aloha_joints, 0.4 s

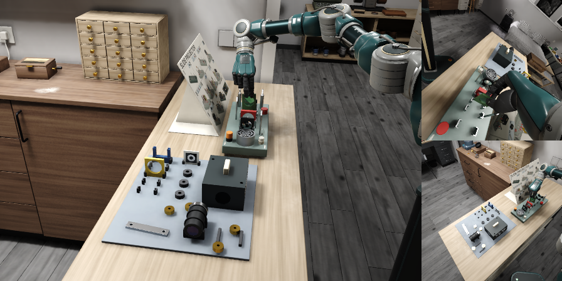R joints 77 122 -99 60 140 -95 -111, 69 -661 156, -6 8 -100, 70 71 2, 0, tips 14 39 124, 22 53 126, 5 54 125, -10 43 56, -22 42 51. Torso joints 767. Base. Camera 969 303 695, -53 -69 -49, -80 60 2
[1.347, 2.122, -1.730, 1.039, 2.441, -1.660, -1.936, 0.00, 0.014, 0.039, 0.124, 0.022, 0.053, 0.126, 0.005, 0.054, 0.125, -0.010, 0.043, 0.056, -0.022, 0.042, 0.051, 0.767, 0.000, 0.000, 0.000]

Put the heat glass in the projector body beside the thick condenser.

[1.362, 2.113, -1.762, 1.034, 2.439, -1.646, -1.944, 0.00, 0.018, 0.059, 0.115, 0.021, 0.041, 0.121, 0.005, 0.044, 0.120, -0.011, 0.043, 0.056, -0.022, 0.042, 0.051, 0.767, 0.000, 0.000, 0.000]
